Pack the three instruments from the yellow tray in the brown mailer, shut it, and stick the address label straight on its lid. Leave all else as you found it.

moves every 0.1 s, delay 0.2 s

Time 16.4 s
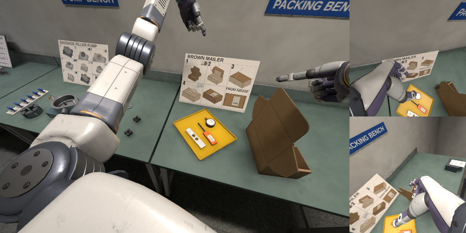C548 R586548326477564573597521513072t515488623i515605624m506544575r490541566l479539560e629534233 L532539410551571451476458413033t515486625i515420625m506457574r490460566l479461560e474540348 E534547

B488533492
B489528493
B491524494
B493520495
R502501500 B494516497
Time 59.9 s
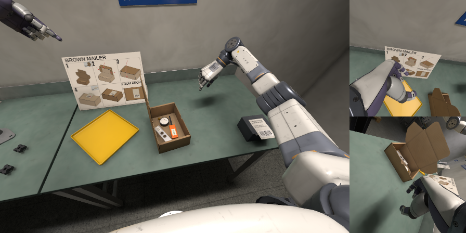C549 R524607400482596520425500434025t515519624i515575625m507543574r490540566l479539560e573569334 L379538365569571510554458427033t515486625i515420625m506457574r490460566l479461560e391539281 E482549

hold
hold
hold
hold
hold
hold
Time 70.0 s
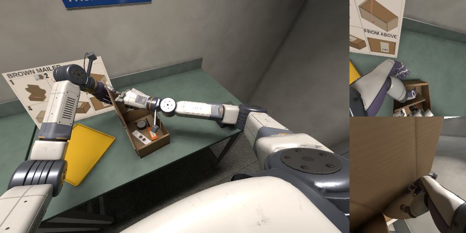C549 R442602357425551543438423483021t516522624i515572625m507543574r490540566l479539560e574594330 L438604370577563508554442439048t518483624i521421625m504420625r488419622l472418610e411594275 E474549

Ri499502500 Lt497506500
hold
Ri499501500 Lt497505500
Lt497505500
Lt497504500
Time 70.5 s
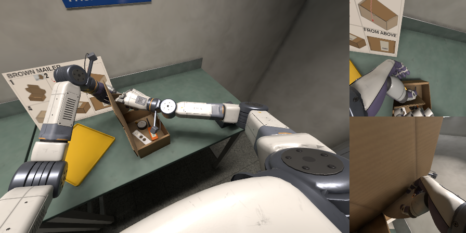C549 R442603357426551544438423484022t516522624i515574626m507543574r490540566l479539560e575593330 L439605370577563508554442439050t517486625i521421625m504420625r488419622l472418610e411595274 E474549

Ri499500500 Lt496504499
R501499501500499500500 L499499501
R508495500500495500500 L493500506
R516491499500491500500i499500500 L486500512t497503500
R523489500500489498500i500499500 L481499514
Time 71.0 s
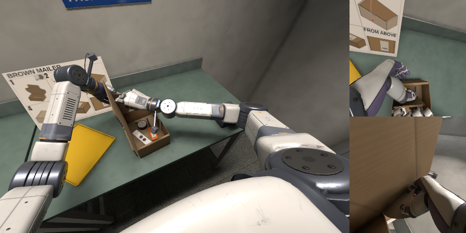C549 R443602357425551543438423483022t516522624i515573626m507543574r490540566l479539560e575594329 L439604370577563508554442439052t515487624i521421625m504420625r488419622l472418610e412594275 E474549

R524487501502488495500t500501500i501498500e515505491 L481499512t499500500
R518485499505489491500e515478507 L486500507
R512485494507491486500i500498500e514453520 L494500502t501498500
R511480490509493484500i500499500 Lt502498500
R513478486509493484500 Lt502498500
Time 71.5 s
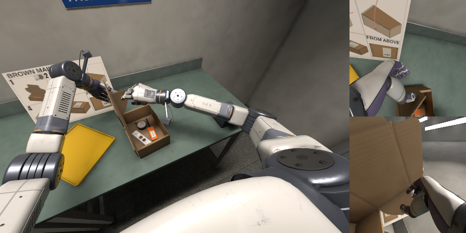C549 R451597356422554532437428471020t516522624i515572626m507543574r490540566l479539560e581595327 L431604375577563508554442439053t513489624i521421625m504420625r488419622l472418610e411589278 E474549

R515474482509491484500t499500500
R517472478509490484500
R518472475509490485500
R519472471508489485500t500501500i500499500
R519473468508488486500 L500500500
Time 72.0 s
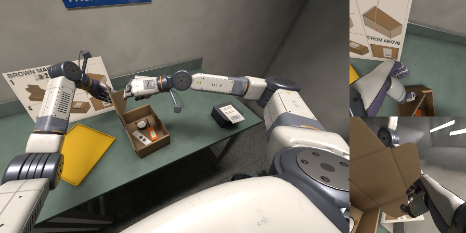C549 R458586349435569532426452452020t515522624i515571626m507543574r490540566l479539560e587567335 L431604375577563508554442439051t515486624i521421625m504420625r488419622l472418610e411589278 E474549

R519475466508487486500
R519480464507486487500
R518484463507486487500
R515489461507485487500
R512495460506485487500
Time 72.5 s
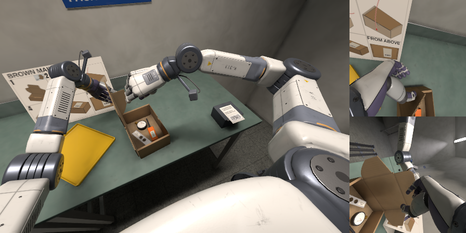C549 R468574333446579530430478432019t515523624i515571626m507543574r490540566l479539560e590555335 L431604375577563508554442439051t515486624i521421625m504420625r488419622l472418610e411589278 E474549

R509502460506485488500
R506508461506485488500t500501500i500498500
R501516463505485488500i500499500
R496522465505485487500
R490527470505485487500e457492513
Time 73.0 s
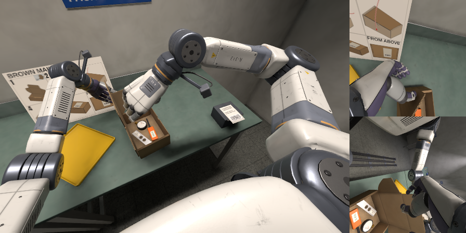C549 R475573314456586528447500415018t515523624i515570626m507543574r490540566l479539560e584548338 L431604375577563508554442439050t515486624i521421625m504420625r488419622l472418610e411589278 E474549

R487528476505487487500
R488524485505490488500
R492517493504493491500
R496509499502496495500
hold
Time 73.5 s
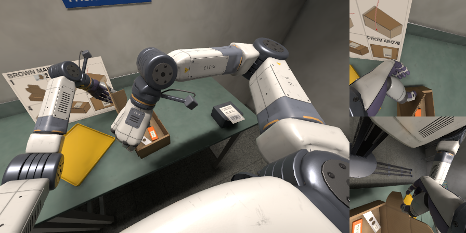C549 R471586300470591527470518406018t515524624i515570626m507543574r490540566l479539560e564545344 L431605375577563508554442439050t515486624i521421625m504420625r488419622l472418610e411589278 E474549

hold
hold
hold
R497508501500501500500 L502500500
R495516503500502500500t500501500i500499500 L504500501
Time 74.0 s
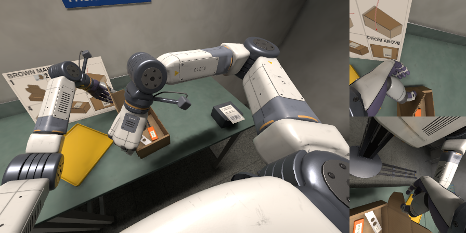C549 R470588300473592527474520406018t515524624i515570626m507543574r490540566l479539560e560545344 L431605375577563508554442439050t515486624i521421625m504420625r488419622l472418610e411589278 E474549

R493521504 L505500501
R494518505501500500500 L504500501
R496512503502494498500t501508498i501491498m500500499r500500499l500500499
R498505501502488497500t500504500i500496500m499500500r499500500l501500500
R499501500502483495500t500512497i501488497m500500499r500500499l500500499 Lt500500501
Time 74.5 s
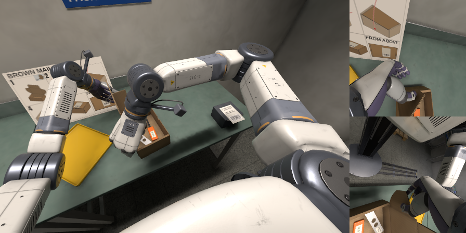C549 R468595301473592528473521406016t515525624i515569626m507543574r490540566l479539560e558548344 L433605376577563508554442439050t515486624i521421625m504420625r488419622l472418610e411589278 E474549

R500500501503481495500t499500501i499501501m500501501r500500501l500500501
R502499502503480496500t500505499i500494499m500501500r500500499l500500499
R504499503502480498500t500507498i501492497m500500497r500500497l501500497 L501500500
R506500504501480499500i501492497
R507500506500479500500t499505499i501496499m500500497r500500497 Lt500500499
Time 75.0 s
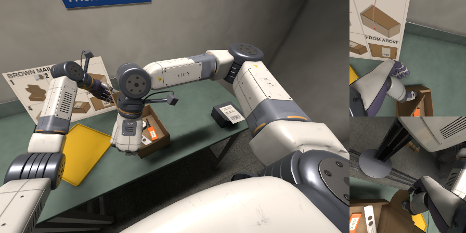C549 R468596302471593523507526404004t517533623i516560624m506544573r490540564l479539558e551549345 L433605376577563508554442439050t515485625i521421625m504420625r488419622l472418610e412589278 E474549

R507500507500479500500t498503500i500498500m500500497r500500497l500500498 L501500499
R506500507500479500500t498502500i500499500m500500497l500500498 L501500499
R505500507500479500500t498500500i500499500m500500497r500501498l500501498 L501500499t500501500
R505500508500480500500i500499500 L501500500
R504500509500480501500t497499500i500499500m499500500r500501500l500501500
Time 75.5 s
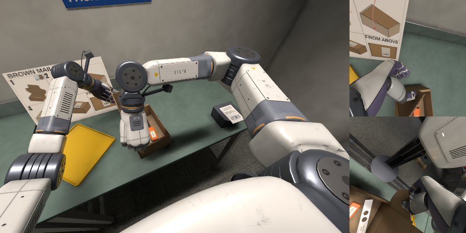C549 R471596304465593513537526411004t518534624i515561625m507544568r490540560l479539555e551551345 L433604375577563508554442439049t515485624i521421625m504420625r488419622l472418610e412589278 E474549

R504500509500481501500i500500499m500500501r500501501l500500501 L501500500
R504501508499483501500t497498500i500499499m500500502r500500502l500500502 L502500499t499502500
R504501508498485500500i500499500m500500506r500499506l500499505 L503500499
R504501509497489501500t498511497i502487497m500500504r500499504l501499503 L505500498
R505501510495493501500t500527489i505472488m499500500r500501500l501500500 L506500497
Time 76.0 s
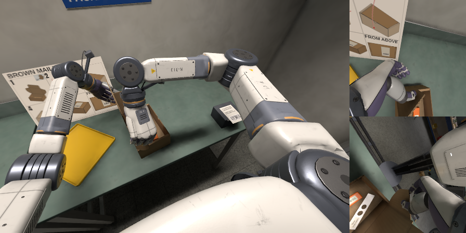C549 R473596308461592500562526426005t518533623i515563625m507544569r490541562l478540556e550553345 L434604375577563508554442439049t515485624i521421625m504420625r488419622l472418610e412590278 E474549

R506502511493498501500t503539479i508461477m500500497r500500497l501500497 L507500497t500502501
R505502512492501501500t502536479i508464477m500500497 L507500496
R503501515490501500500t499531482i507466478m500500497r500500497l500500498 L508500495
R501501518489500499500i508465478m500500497r500500497l500500498 L509500493e497506495
R498501519489500498500i508465477m500500497l500500498 L508500492
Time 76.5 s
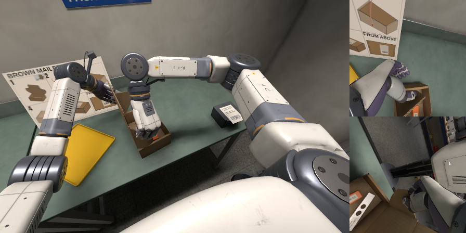C549 R475597312460591488567520428000t521544620i516555623m506544569r491540562l479539556e553556345 L437604374577563508554442439050t515485625i521421625m504420625r488419622l472418610e412591277 E474549

R496501518491500497500t500530482i508464477m500500497r499500497l500501498 L507500492t500503500
R494501516492501496500 L506500492
R493501514492503496500m500500497r500501498l500501498 L506500493e495503495
R495501509 L504500495t500504499e495501496
R498501504498501499500 Lt499504499
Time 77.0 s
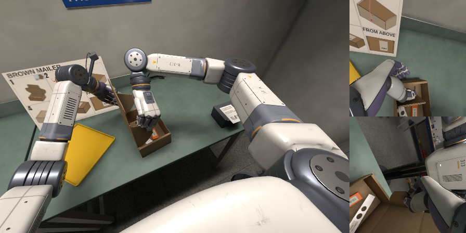C549 R474597320464589472567504426000t517544621i516555623m506544565r490540558l478541553e552559345 L440604370577563508554442439049t516485625i521421625m504420625r488419622l472418610e411594275 E474549

Rm500501499r499501499l500501499
hold
hold
R506505504499501504500t505530482r500502499 L506504503t498503500
R513510508497501508500 L511509506
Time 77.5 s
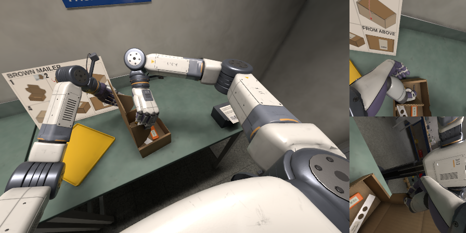C549 R473597322465589469566500425000t516544621i517555623m506545563r490542556l478542551e550560345 L441604369577563508554442439050t516486624i521421625m504420625r488419622l472418610e410594274 E474549

R518516510495501512500 L515514508t498503500
R519519511495500513500 L516516509
R517522510495500513500t506530481 L514518508t498502500
R514523509495501512500 L512519507
R512524508495501511500 L510519506t498501500
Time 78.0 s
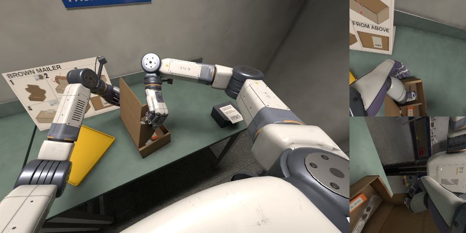C549 R479602326452580464565505424000t516544621i516555623m506545563r490543556l478542551e560565343 L446609372577563507553441439051t515487624i521421625m504420625r488419622l472418610e413595275 E474549

R510521506496501510500 L508517505
R506515504498501506500 L505511503t498501500
Lt498501500
hold
hold
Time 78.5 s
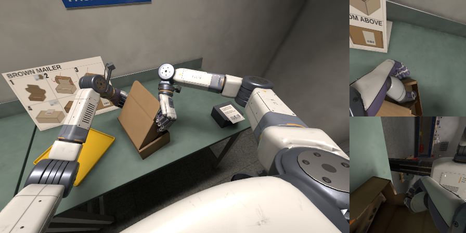C549 R484610328440569459563510423000t516544621i516555623m506545563r490543556l478542551e570572340 L450616375577563508553441439050t514486625i521421625m504420625r488419622l472418610e417597276 E474549

R501505501 L491495503t500501499
R502508502t507531481i508465477 L482490508
R503511502500500500500e503500499 L474485511
R502510502 L475486510501500501500t500503500i500499500m500499500l500499500
R501507502 L481489507506501504500
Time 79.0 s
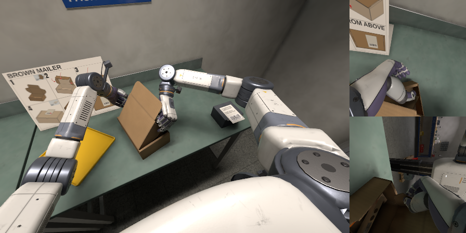C549 R484611329440569459563510423000t517544621i517555623m506545563r490543556l478542551e571573340 L446614377577563508554442439050t514485624i521421625m504420625r488419622l472418610e417595277 E474549

R500505501 L487492505511503507500i500498500m500498500r500498500l500498500
L489492503515505509500i500498500
L488489503516505510500t501501500i500497500m500498500r500497500l501498500
L486486503517506510500
L485484502516507510500t501502500i500498500m500498500r500498500l500498500
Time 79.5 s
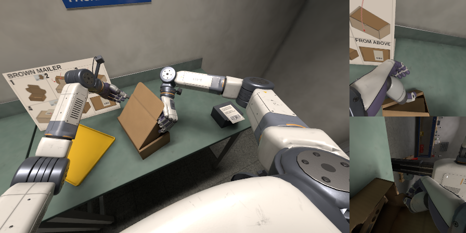C549 R485613329439568459563510423000t517543621i517555623m506545563r490543556l478542551e571573340 L438609380572568514555457428054t514488624i521419625m504419625r488418622l472416610e413593277 E474549

L483483500516507510500
L482482499516508510500t500503500i500498500m500497500r500498500l500498500
L482483496516508510500
L482483493516509509500t500503500i500497500m500497500r500498500l500498500e481504483
L483484489515509509500
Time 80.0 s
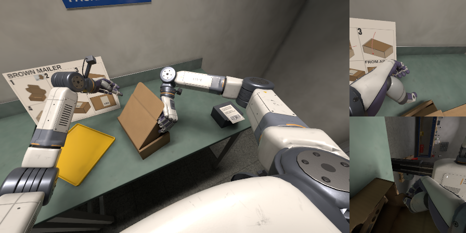C549 R485613329439568459563510423000t517543621i517555623m506545563r490543556l478542551e571573340 L428600380560575528549492413061t515491624i521416625m504415625r488415622l472412610e405596269 E474549

L483484487515509509500t500502500i500497500m500498500r500498500l500498499
L486485484515510509500
L487486481515511509500t500502500i500498500m500498500r500497500l500497499
L489488478515511509500
Rt508531481i508466478 L491491475515511509500t500503500i500498500m500498500r500497500l500495498
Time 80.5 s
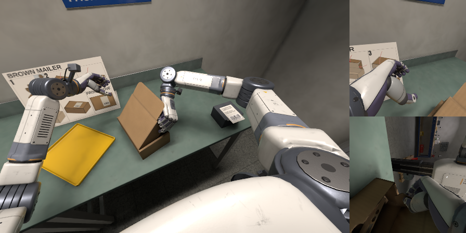C549 R485613329439568459563510423000t517543621i517555623m506545563r490543556l478542551e571573340 L421592374554576537535519408066t515493624i521412625m504413625r488413622l473413610e397598261 E474549

L494494472514511509500
L496496469514512509500t500503500i500498500m500498500r500498500l500496499
L500499467513512509500l499496499
L504502466513513508500t500502500i500498500m500497500r500498500l499496498
L508507464513513508500i500498500
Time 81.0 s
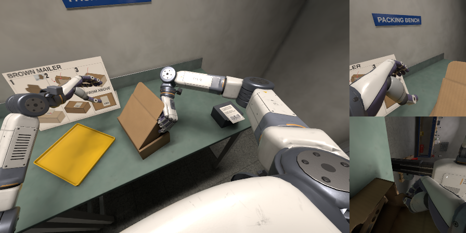C549 R485613329439568459563510423000t518543621i517555623m506545563r490543556l478542551e571573340 L418588361550574546512546412072t515497624i521410625m503410625r488409622l473409608e390603247 E474549

L512511463513514508500t500503500i500497500m501497500r500498500l500497499
L516515463512514508500i500498500
L520518465512514508500t500503500i500498500m500498500r500497500l499495498
L525523466512515507500r500498500
L530527469512516507500t500502500i500498500m500498500r500498500l500498499
